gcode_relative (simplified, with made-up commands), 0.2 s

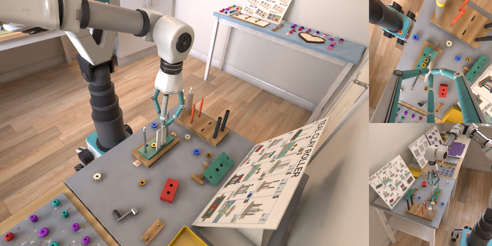R 496 -70 141, -3 -3 -100, 100 -2 -3, 2, tips 0 -11 199, 5 3 199, -5 4 199. Base. Camera 835 -450 637, -41 60 -69, 76 64 10

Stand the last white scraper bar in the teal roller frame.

G91 G1 X0.2 Y0.1 Z-2.3 A0.0 B0.0 C0.0 S0.0
